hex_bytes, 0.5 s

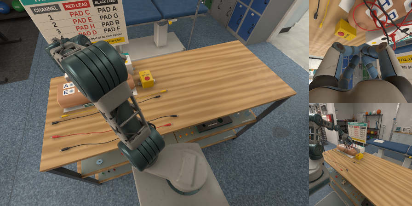R -180 498 574, 29 77 57, -36 -46 81, 17, tips 0 -17 156, 19 0 157, 0 18 156, -17 0 155. Base. Head -18 56. Camera 1526, 0 83 56, 100 0 0

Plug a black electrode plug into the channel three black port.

9B9A528007B9981C35E8E800800800800800800800800800800800800800800800800800
